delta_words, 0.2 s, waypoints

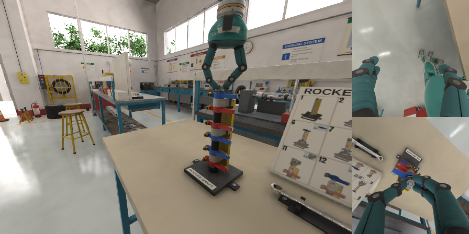R 118 5 361, -5 100 1, -95 -5 29, 10, tips 0 -15 145, 12 13 146, -12 12 147. L -366 -63 102, -1 100 0, 100 1 7, 126, tips 0 75 145, 12 -74 147, -12 -74 147. Base. Head 5 15. Camera 281, 0 26 97, 100 0 0

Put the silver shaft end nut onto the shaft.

R left 2 up 1 away 1 cw 51 close 10t500507497i500496499m500495498 L left 1 up 1 B500500500
